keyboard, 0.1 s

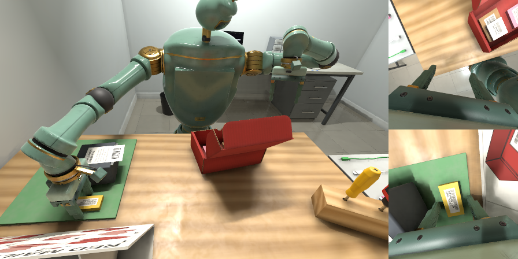R -287 475 279, 1 100 0, 13 0 -99, 64. L 373 297 638, 7 98 -20, -87 16 46, 80. Base. Camera 498, 3 59 81, 100 -5 0

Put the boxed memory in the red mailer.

R> x38
